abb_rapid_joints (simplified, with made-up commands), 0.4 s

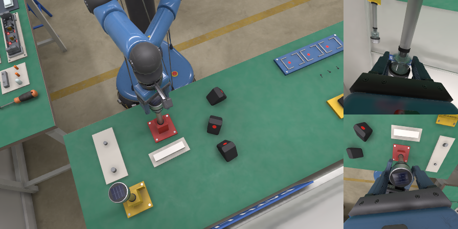R joints -21 53 54 0 -107 168, 666 5 250, 0 0 -100, 54 -84 0, 71. L joints -31 13 77 -91 -35 91, 673 3 219, 100 6 0, -6 100 0, 61. Torso joints 701. Base. Camera 1020 28 920, -41 3 -91, 17 98 -5
T_ROB_R: MoveAbsJ [-20.6,52.9,54.2,-0.1,-107.1,167.9], v10, fine, tool0;
T_ROB_R: g_MoveTo 71.0;
T_ROB_L: MoveAbsJ [-31.4,12.8,76.7,-90.7,-35.0,90.9], v10, fine, tool0;
T_ROB_L: g_MoveTo 61.1;
Set_torso [701.2];
Set_base [0.0,0.0,0.0];

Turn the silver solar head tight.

T_ROB_R: MoveAbsJ [-20.6,52.9,54.3,-0.1,-107.2,168.0], v10, fine, tool0;
T_ROB_R: g_MoveTo 76.1;
T_ROB_L: MoveAbsJ [-31.6,12.9,76.5,-90.7,-35.8,91.0], v10, fine, tool0;
T_ROB_L: g_MoveTo 71.6;
Set_base [0.0,-0.1,0.0];
